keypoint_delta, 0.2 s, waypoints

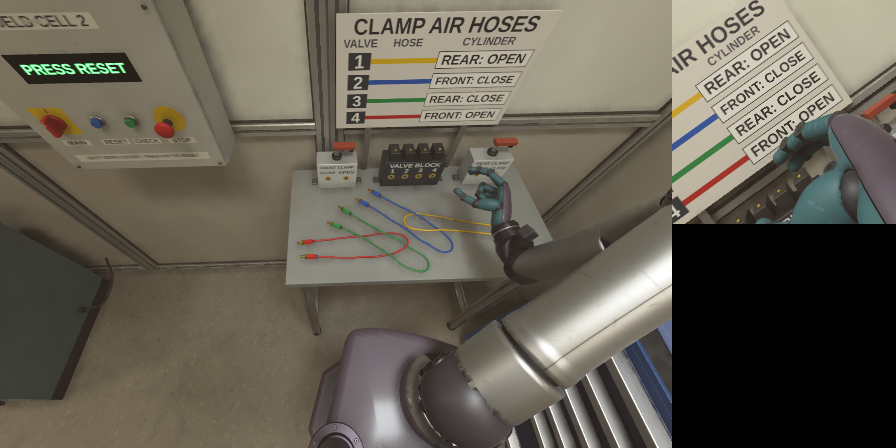R 329 542 470, -73 9 68, 62 -32 71, 50, tips 15 14 124, 24 78 126, 6 80 125, -10 40 66, -21 39 60. Base. Camera 762, 0 84 54, 100 0 0

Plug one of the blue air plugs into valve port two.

R461492551564534560549530516t500509500i500491500m500488500r500500500l500500500 B500500500
